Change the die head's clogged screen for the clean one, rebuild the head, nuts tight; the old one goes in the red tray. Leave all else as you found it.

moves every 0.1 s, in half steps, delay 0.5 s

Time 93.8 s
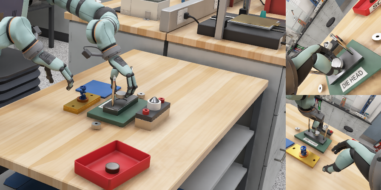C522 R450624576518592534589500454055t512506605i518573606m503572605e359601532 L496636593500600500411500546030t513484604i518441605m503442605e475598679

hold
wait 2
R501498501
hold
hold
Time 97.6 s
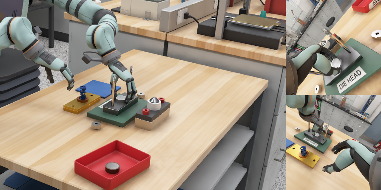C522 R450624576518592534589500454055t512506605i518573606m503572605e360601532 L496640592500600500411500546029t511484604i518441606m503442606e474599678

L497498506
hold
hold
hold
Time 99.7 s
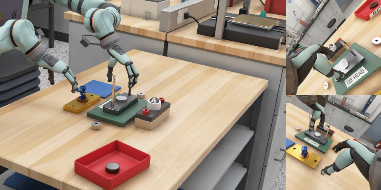C522 R452628578518592535589500454070t512498605i518580606m503580605e363605534 L493623596501600500411501546068t513501605i518420605m504421606e478591683

R505516513 L467536551471500517500
R505516510 L468538541472500515500
R503512508 L471546520482500511500
R502510507 L476550500493500505500
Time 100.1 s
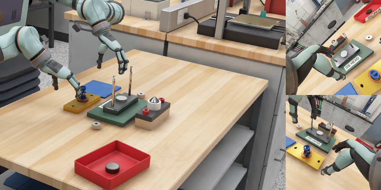C522 R455633581518592535589500454070t512498605i518580606m503580605e365609536 L483622609494599487411501546069t512502604i518419605m504420605e480598700

R500510506 L484542488
R499508504 L490530488
L493516493
hold
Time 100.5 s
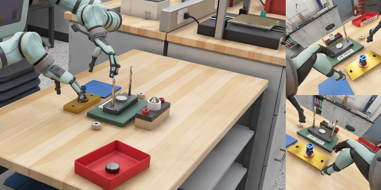C522 R456638583518592534589500454070t512498605i518580606m503580605e366613538 L476631619483593467411500546069t512502604i518419605m504420605e476610716

R500496503
hold
hold
hold
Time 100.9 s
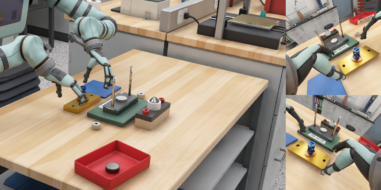C522 R456640584518592534589500454070t512498605i518580606m503580605e366614539 L473640616482592465411500546069t512502604i518419605m504420605e473615714

hold
R500510506t500502500i500499500m500497500 L496510496t500497500i499503500m500502500
R502524513t500504500i500496500m500495500 L493524490t500495500i499505500m500505500
R503528514m500495500 L491530489i500505500
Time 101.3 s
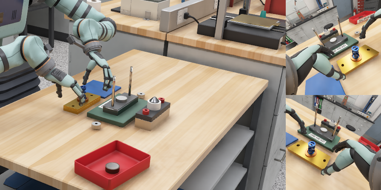C522 R457640584518592534589500454070t512498605i518580606m503580605e367614539 L473640616482592465411500546069t512502604i518419605m504420605e473616714

R505528513t500503500i500497500m500495500 L491528492500498500500t500495500i500505500m500505500
R502522510t500503500i500496500m500495500 L493522493t500495500i500505500m500505500
R500516508501500499500t500503500m500495500 L494516495t500495500i500505500m500505500
R500508506t500503500i500496500m500495500 Lt500496500i500505500m500505500
Rt500503500i500497500m500495500 L497500500t500501500i500505500m500505500
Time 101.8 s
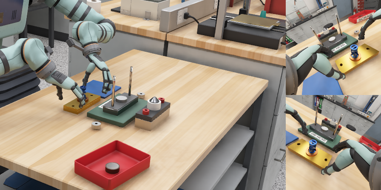C522 R457644586518592535589500454065t513500605i518578606m503577605e367617541 L472644615482592465411500546063t513498605i518423605m504423605e471618713

Rt500503500i500496500m500495500 Lt501500500i500501500m499500500
Rt500503500m500501500 Lt501485499i500509499m500505499
Rt500500499i500496500m500501500 Lt502468494i500519497m500509498
Rt500498500i500499500 Lt503458488i499526494m500514497
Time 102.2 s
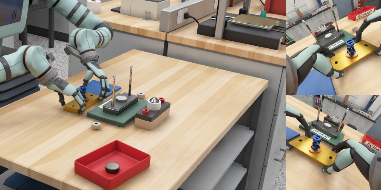C522 R458649588518592535589500454057t513504605i518574606m503572605e367620543 L471649613482592465411500545053t513494605i518429605m504428605e470621712

Rt501513499i500491499m500494499 Lt503460488
Rt502530495i499481497m500489498 Lt503459487i499528493m500516497
Rt503541489i499474494m500485497
Rt503539489i499474494
Rt503541488i500472493m500483497
hold
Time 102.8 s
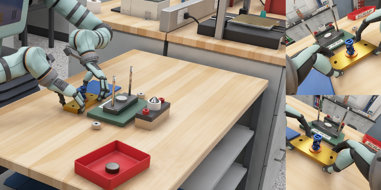C522 R458649588518592535589499454053t513505604i518570606m503571605e367620543 L471649613482592465411500545048t513491604i518431605m504430605e469621712

R499496501
R499490501 L499490501
R499482501 L499482501
R499470501 L499472501499500499500
R497462503 L497462503
R496454502500498500500 L497454503
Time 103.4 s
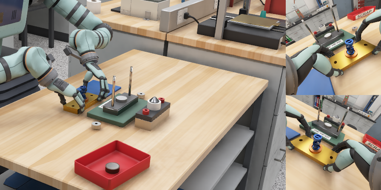C522 R458649588518592535589500454048t513508605i518568605m503569605e367620543 L471649613482592465411500545047t512491605i517431605m504430605e469621712

R497452500 L499454501
R499458501 L499458501
R499464501 L500464503
R499474501t504542487m501484496 L500474503
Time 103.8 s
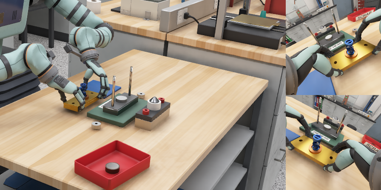C522 R458644588518592535589500454048t512508605i518568605m503568605e368618542 L471644613482592465411500545047t512491605i517431605m503430605e471619711

hold
hold
hold
hold
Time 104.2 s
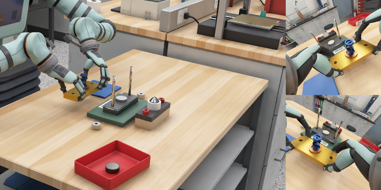C522 R458636588518592535589500455048t513508605i518568605m503568605e370614540 L471636613482592465411500545047t512491605i517431605m503431605e473616710

R497470503 L497472503
R497444503 L497444503
R497424500501500501500 L499422501e525450485
R501410499 L504408501
R520406496 L521406498501502501500
R539416493e552456502 L541414491
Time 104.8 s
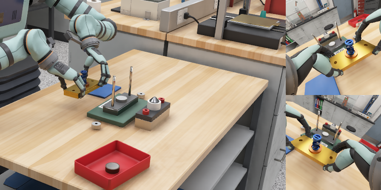C522 R458635588518592535589500455048t513508605i519568605m504568605e371612539 L471635613482592465411500545047t512491605i517431605m503431605e474614709

R563440487 L565438486
R580466481500500500500 L580466484
R581484482 L583484484
R572492484 L573492486
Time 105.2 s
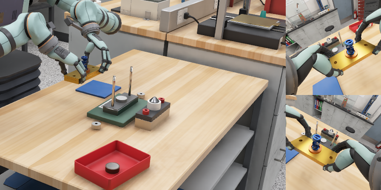C522 R459618587518592536589501454048t513508605i519568605m504568605e378600536 L472618612482592465411500545047t512491605i517431605m503431605e479602706

R557496485 L558494488
R545496490 L545494490
R531494493 L532494494
R520496496 L521494498
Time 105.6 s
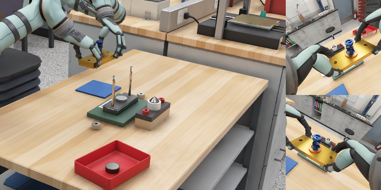C522 R474608583517592536589502454048t513508605i519568605m504568605e391596540 L487608609481592466411498546047t512491605i517431605m503431605e481596703

R507496498
L499494501
R496494502
hold
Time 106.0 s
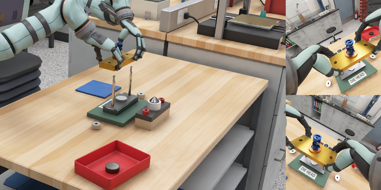C522 R487608580517592536589502454048t513508605i519568605m504568605e397596544 L500608606481592466411498546047t512491605i517431605m503431605e481596701

hold
hold
hold
hold
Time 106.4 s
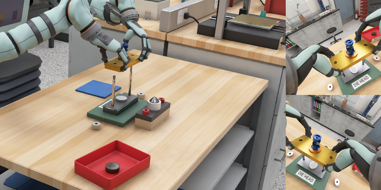C522 R490608580517592535589501454048t513508605i519568605m504568605e398596545 L502608605481592466411499546047t512491605i517431605m503431605e481596700

R494492500
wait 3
R496496502 L499496504
R496500502 L497500503
R497504500 L499502501
R497504500 L499504501t505459486
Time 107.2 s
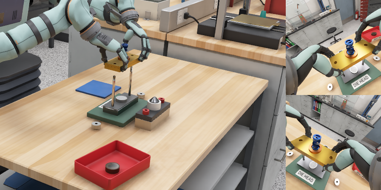C522 R489608580517592535589501454048t513508605i519568605m504568605e398596545 L502609605481592466411499546047t512491605i517431605m503431605e481596700

R497504500 L497504503
R496504502 L497504503
R496504502 L497504503
R497502503 L497504503499498499500
R497500503497500497500 L497504503496498499500
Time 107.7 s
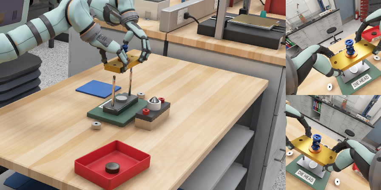C522 R489610580517592535589501454048t513508605i519568605m504568605e398597545 L502610605481592466411499546047t512491605i517431605m504431605e481597700

R496500502494500497500 L497504503494500497500
R494500503494498497500 L497504506494500497500
R495500506494498497500 L497504506494500497500
R495500506496500499500 L497504506494500497500
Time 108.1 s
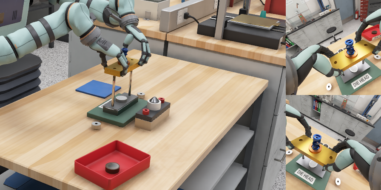C522 R490613580517592535589501454048t513508605i519568605m504568605e397599545 L502613605482592466411499546047t512491605i517431605m504431605e480599701

R494502503 L496502504
R496504502 L496504504
R496504502 L497504503
R494502503 L497502503
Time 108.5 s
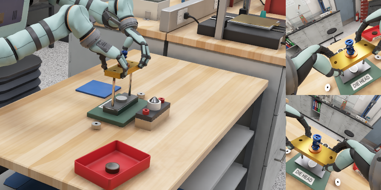C522 R490614580519593532589498455048t513508605i519568605m504568605e397600545 L502615605483591462411502545047t512491605i517431605m504431605e479602703

R494502503 L497502503
R494502503 L497502503
hold
hold
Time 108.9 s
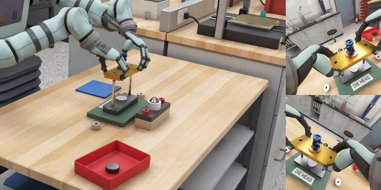C522 R489616580519593531589497455048t513508605i519568605m504568605e396601545 L502617605484590460411504546047t513491605i517431605m504431605e479604704

L496494504
hold
R496500502 L497500503501500499500
R497524500504500501500 L499518501507500501500
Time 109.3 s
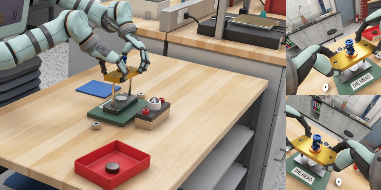C522 R489618580519593531589497454048t513508605i519568605m504569605e396602546 L502619605483590460411504546047t513491605i517431605m504431605e478605704

R497546500510500504500 L499538499509500502500
R497556500509498502500 L499550499507500504500
R497556500504498501500 L499550501
R496548502 L497544503
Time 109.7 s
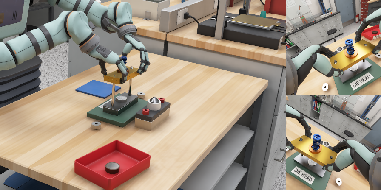C522 R489619580519593531589497455048t513508605i519568605m504568605e396602546 L502620605484591461411504546047t513491605i517431605m504431605e478605704

R496536502 L497534503
R496522502 L497522503
R496512502500500500500 L497512503
R496502502 L499502501
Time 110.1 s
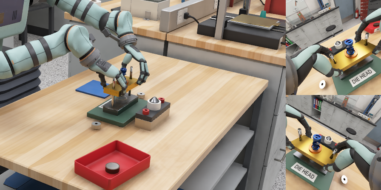C522 R490631580517592536589501455048t513508605i519568605m504568605e393609547 L503632605481592466411499546047t512491605i517431605m504431605e476609703

hold
hold
hold
hold
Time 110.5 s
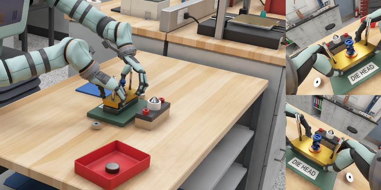C522 R490639580517592536589501455048t513508605i519568605m504568605e392612549 L502639605481592466411499546047t513491605i517431605m504431605e475612703

R497500503t502528494i498481496m500489497 L497500500t502472494i500519497m500510498
R497502503t500507500i499496500m500497500 L499502501t500493500i500504500m500503500
Rt500499500i500501500m500501500 Lt500501500i500499500m500499500
Rt500499500i501501500m500501500 Lt500501500i500499500m500499500
Rt500498500i501501500m500501500 Lt500501500i500498500m500498500
R497496497t500498500i501502500m500502500 L499496504t500501500i500498500m500497500
R491480486t500493499i500506500m500506500 L503480514t500506499i500493500m500493500
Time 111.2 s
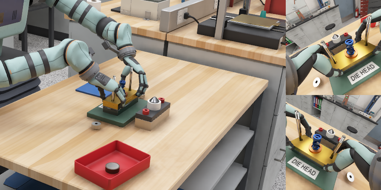C522 R489639580518592536589501455048t513508605i518568605m504569605e392613549 L502639605482592465411500546048t512491605i518431605m504430605e474612703

R485462475t500491499i499511500m500512500 L513462528t500510499i500489500m500489500
R483448460m500510500 L524446539t500508500
R491444445503500500500t500497500i499504500m500504500 L540444539499500501500i500496500m500496500
R522472441510502495500 L560472514492500503500t500500501m500500499
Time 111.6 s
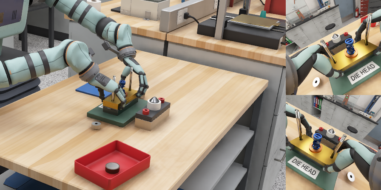C522 R489639580517592536589501455053t513505605i519571605m504571605e392613549 L503639605481592466411499546053t512495605i518429605m504429605e474613703

R554504444514502491500 L577504487485500508500i500501500m500501500
R569520449515502489500 L584520474482500508500m500501500
R572524454515502489500 L579524470482500508500
R562522468514502491500 L564520469483500506500
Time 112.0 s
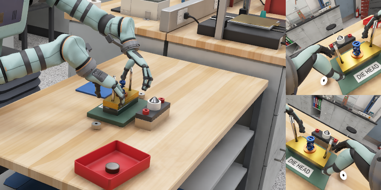C522 R487631572517592536589501455072t513497604i518581606m504582606e389607544 L507631612482592465411499546072t512503604i518418605m504418606e477607709

R550516484510502493500 L545514468486500503500
R537508501505502494500 L520508469
R523502516 L500504470
R511498515 L495500482
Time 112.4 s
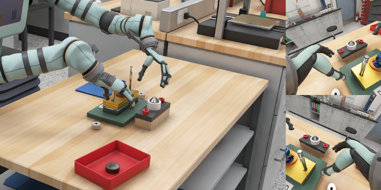C522 R499632560522586546589501454071t513497604i518581606m504581606e396607548 L524632608476586456411499546071t512502605i518419605m504419605e477607701

hold
hold
hold
hold
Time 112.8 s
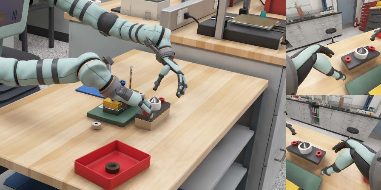C522 R510636558526581552589501454071t513497604i518581606m504581606e404606554 L533636601473582450412500547070t512502605i518419605m504419605e476605691

R505514513t500506501i500496500m500496500 L490514491t500497500i500505500m500505500
R510532525 L484532479
R511540529500498500500t500506500i500496500m500496500 L482540478i500505500m500505500
R511540529i500496500m500495500 L482538478499498501500t500497500i500505500m500505500
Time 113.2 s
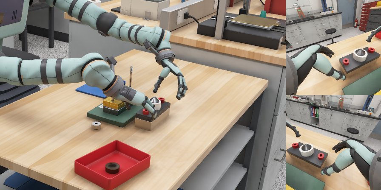C522 R511636559527582551588500453071t513497604i518581606m504581606e404606555 L532636600473582449411500546070t512502605i518419605m504419605e476605690

R510532525t499503500i500496500m500495500 L485532481i500505500m500505500
R506522520497500500500t499504500i500496500m500495500 L487524485i500505500m500505500
R500510511t500504500i500496500m500495500 L490510493t500498500i500505500m500505500
R497500506t500499500i500496500m500495500 L494500500t500498500i500505500m500505500
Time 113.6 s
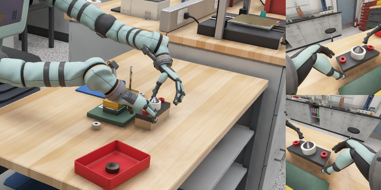C522 R513642563526582552589500454062t513503605i518577606m504577606e407608559 L530642596473582449411500547063t512500605i518424605m504424605e474607687

Ri500496500m500495500 Li500501500m500501500
Ri500496500m499500500 Lt500498500i500499500
Ri500501500m500499500 Lt500498500i500499500m500499500
Rt501517499i500490499m500494499 Lt500498500
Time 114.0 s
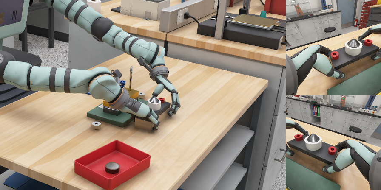C522 R515648567526582551589500454054t513506605i518572606m504572606e409610563 L528648592473582449411500546055t512497605i518429605m504429605e472608683

Rt502535493i500479496m500488497 Lt500498500
Rt504545486i499470492m500483495 Lt500498500
Lt500497500
Rt504545484i499469491m500481495 Lt500495500i500505500m500503500
Lt501477497i499516498m500509498
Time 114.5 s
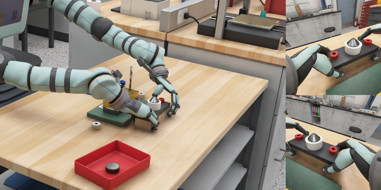C522 R515648567526582551589500454051t513506605i518569606m504570606e409610563 L528649592473582449411500546053t513495605i518429605m504429605e472608683

Lt503461489i499527494m500515496
Lt504456486i499529493m500516496
Lt504455484i499531491m500518495
hold
Li500531491
R497492500 L497492503
R497484500 L497484503
R496474502 L497474503
R496462502 L497462503
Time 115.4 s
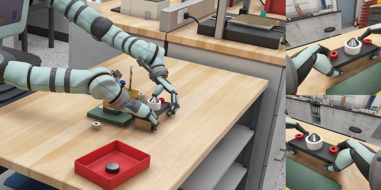C522 R515648567526582551589500454047t513508605i517568605m504569605e409610563 L528648592473582449411500546047t512491605i516431605m503431605e472608682

R493448502 L493448505
R490438505 L490438507
R489432503 L492432509
R492438500 L495438509
R494458500 L496458507
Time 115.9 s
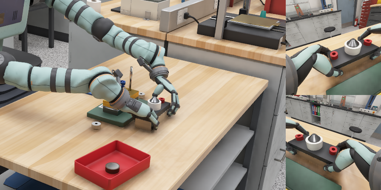C522 R516648567525582551589501454047t512508605i516568605m503568605e408610561 L529648592473582450411499546047t511491605i517431605m503431605e472608683

R496476499 L497476506
hold
R492484500
hold
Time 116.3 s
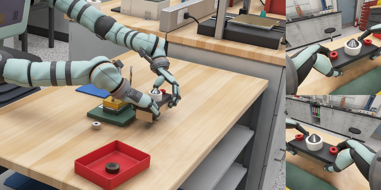C522 R515637567526582551589500454047t511508605i516568605m503568605e408606559 L528638592473582449411499546047t511491605i517431605m503431605e474605686

hold
R492462500 L496462507
R494436500 L496438507
R494412500 L495414509
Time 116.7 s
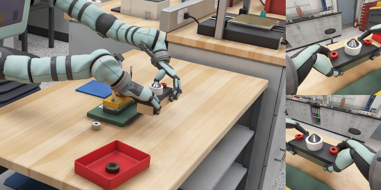C522 R516636567526582551589500454047t511508605i516568605m503568605e408606559 L529636592473582449411499546047t511491605i517431605m503431605e475605686

R489400503 L492400509
R478392507 L479394514
R462400514 L466398523
R440422527 L445422534
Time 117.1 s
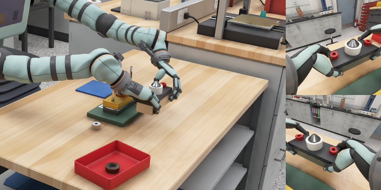C522 R516632567526582551589500454047t511508605i516568605m503568605e408604558 L528632592473582449411499546047t511491605i517431605m503431605e476603686

R424446536 L427446541e509504552
R421468536 L424470544e506512552
R426480533 L430482541t507456484e502514545
R440488527 L442488534e499512534
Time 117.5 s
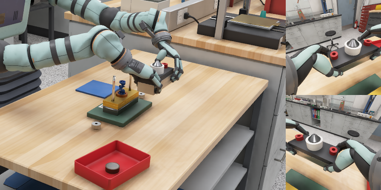C522 R513614568526582551589500454047t511508605i516568605m503568605e407597553 L526614593473582449411499545047t511491605i517431605m503431605e479597690

R451488520 L455488529e498508526
R462488514 L466488523e499504518
R474488511 L477488517e500500511
R485486505 L488488510e502498504
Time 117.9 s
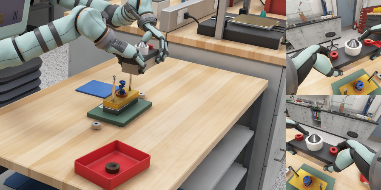C522 R499606575527582550589500454047t511508605i517568605m503568605e398600546 L511607600474582449411500545047t511491605i517431605m503431605e480599701

R492486500 Le501498499
L497486506
hold
hold
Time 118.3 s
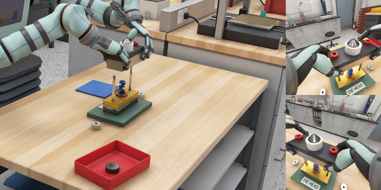C522 R490607580526582551589500454047t511508605i517568605m503568605e393601543 L503607605474582449411500546047t512491605i517431605m503431605e480601706

L497486506
R494490500 L497490506
R496494499 L500496506
R496496499500500500500 L500498506
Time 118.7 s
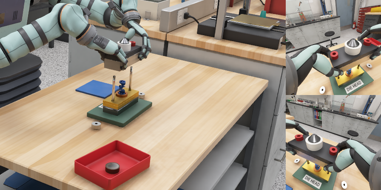C522 R489607580526582551589501454047t511508605i517568605m503568605e393601543 L502607605473582449411499546047t512491605i517431605m503431605e480601706

R496498499 L500498506
R496498499 L499498504
R496496499500500500500 L499498504499500501500
R496496499t507545484 L499496507
R496496499 L499496507
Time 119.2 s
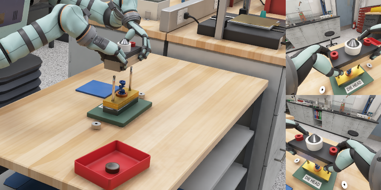C522 R489608580526582551589501454047t511508605i516568605m503568605e393602543 L502608605473582449411499546047t512491605i517431605m503431605e480602707

R494494500497500497500 L497496506499500499500
R494492500494500497500 L497498506496500499500
R494492500494500497500 L497498506494500497500
R493494502494500497500 L498498509493500496500
